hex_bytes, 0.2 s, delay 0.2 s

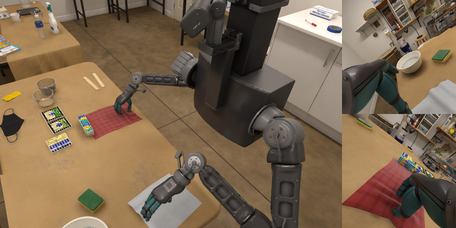R -247 1003 1155, -1 100 -2, -82 -2 -57, 35, tips 15 22 124, 21 71 125, 4 74 125, -13 71 121. L -21 857 464, -21 97 -15, 78 26 57, 96, tips 15 12 123, 21 -106 124, 4 -106 125, -13 -107 122. Base. Camera 1019, 2 66 75, 100 -4 0

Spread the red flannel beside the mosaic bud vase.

7FE8237F8800800800C3980181A8058007CE7FD8007CD8008007E3800800800800800800800000800800800800800800800800800800800800800800800
